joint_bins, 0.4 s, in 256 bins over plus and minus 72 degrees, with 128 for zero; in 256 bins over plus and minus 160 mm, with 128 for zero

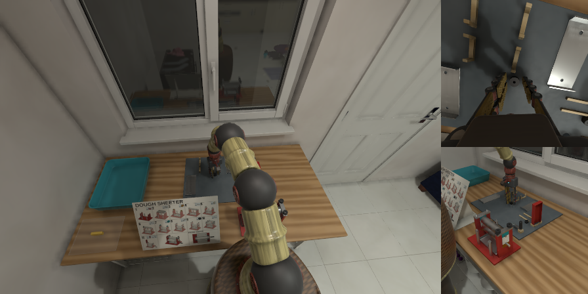R joints 12 56 28 63 0 32 -4, 695 -136 33, 1 0 -100, -13 -99 0, 38. Torso joints 382. Base. Camera 52 153 1092, 60 -31 -74, -46 -89 0

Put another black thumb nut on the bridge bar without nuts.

128 128 128 128 128 128 127 0 128 128 128 128
